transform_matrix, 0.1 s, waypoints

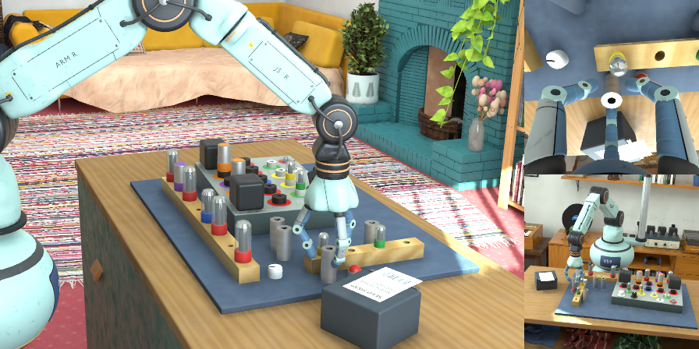R 562 -174 65, 1 0 -100, 82 -57 1, 46, tips 0 -31 146, 27 16 146, -27 15 147. Base. Camera -61 -1370 646, 36 88 -31, 93 -37 1
matrix: 0.569 0.822 0.006 0.562 0.823 -0.569 -0.002 -0.174 0.001 0.006 -1.000 0.065; gripper: 0.046; thumb: 0.000 -0.031 0.146; index: 0.027 0.016 0.146; middle: -0.027 0.015 0.147
base: 0.000 0.000 0.000

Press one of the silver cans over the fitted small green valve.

matrix: 0.569 0.823 0.006 0.562 0.823 -0.569 -0.002 -0.174 0.001 0.006 -1.000 0.063; thumb: 0.000 -0.032 0.146; middle: -0.028 0.016 0.146
